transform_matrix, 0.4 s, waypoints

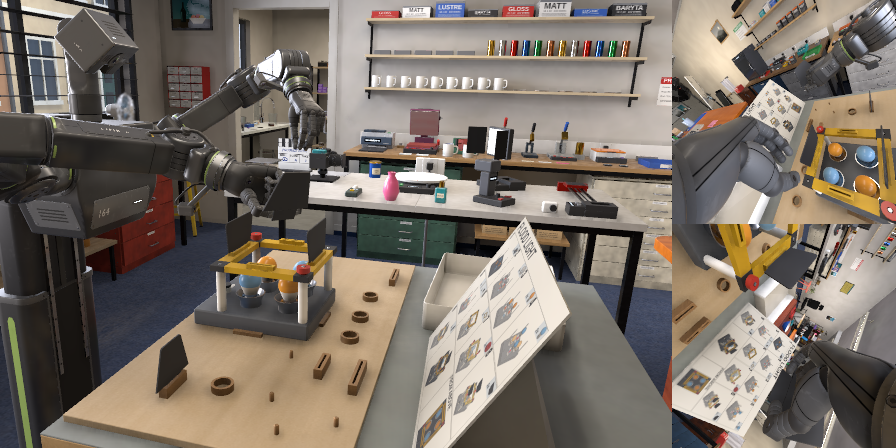R 599 -239 285, 78 -52 -35, 52 85 -10, 25, tips 14 13 91, 14 65 91, 5 38 53, -9 36 47, -18 35 43. L 519 73 360, -4 -14 -99, -72 69 -7, 19, tips 13 -24 104, 20 -55 105, 5 -55 105, -8 -34 56, -18 -33 50. Base. Camera 859 -964 476, -23 94 -26, 97 25 3
right matrix: -0.350 0.521 0.779 0.599 0.105 0.848 -0.520 -0.239 -0.931 -0.100 -0.351 0.285; gripper: 0.025; thumb: 0.014 0.013 0.091; index: 0.014 0.065 0.091; middle: 0.005 0.038 0.053; ring: -0.009 0.036 0.047; little: -0.018 0.035 0.043
left matrix: -0.691 -0.721 -0.045 0.519 -0.710 0.690 -0.142 0.073 0.133 -0.066 -0.989 0.360; gripper: 0.019; thumb: 0.013 -0.024 0.104; index: 0.020 -0.055 0.105; middle: 0.005 -0.055 0.105; ring: -0.008 -0.034 0.056; little: -0.018 -0.033 0.050
base: 0.000 0.000 0.000

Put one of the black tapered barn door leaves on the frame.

right matrix: -0.200 0.379 0.904 0.583 -0.192 0.889 -0.415 -0.220 -0.961 -0.256 -0.105 0.294; gripper: 0.010; thumb: 0.014 0.026 0.088; index: 0.016 0.052 0.087
left matrix: -0.478 -0.878 -0.036 0.542 -0.833 0.466 -0.299 -0.044 0.279 -0.113 -0.954 0.386; gripper: 0.020; thumb: 0.012 -0.023 0.104; index: 0.020 -0.056 0.105; middle: 0.005 -0.056 0.105; ring: -0.008 -0.033 0.056; little: -0.018 -0.033 0.051
